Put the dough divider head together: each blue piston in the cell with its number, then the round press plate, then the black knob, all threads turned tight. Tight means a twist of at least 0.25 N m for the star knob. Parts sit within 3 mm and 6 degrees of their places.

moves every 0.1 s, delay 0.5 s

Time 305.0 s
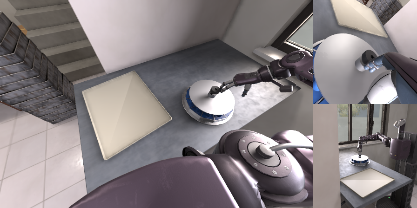C558 R592598323500600501405500532081t513489603i519586605m503587606r492534555l482533550e613542252 E480557

R485500528m498506499
R492500524m498502499
R496500513m499498500
Ri500502499m499496500
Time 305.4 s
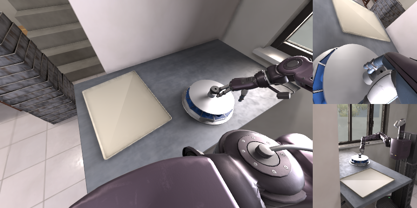C558 R583598319500600500405500532081t513489603i520586605m508586606r492534555l482533550e613541252 E480557

hold
hold
hold
hold
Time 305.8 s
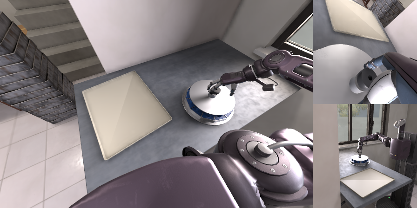C558 R578598328500600500405500531081t513489603i520588605m506593605r492534555l482533550e613543259 E480557

Ri500503499
hold
hold
R508500507i500501500
R517500514i500499500
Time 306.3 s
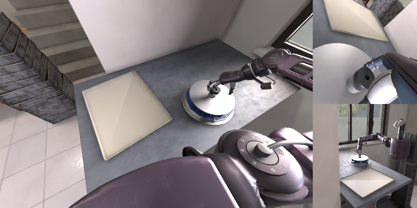C558 R578598328500600500405500532081t513489603i520589604m505590605r492534555l482533550e613543260 E480557

R524500514
R527500507i499495502
R527500494i499492503
R524500483i501491504
R516499474i502492503
R507499469i502494502
